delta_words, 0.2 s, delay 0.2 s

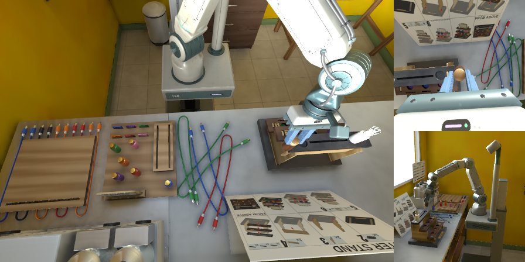R 293 482 182, 1 96 -26, -100 0 -6, 27. Base. Camera 740, 1 92 40, 100 -1 0

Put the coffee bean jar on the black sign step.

R right 65 up 2 away 16 tipaway 0 close 27 B500500500
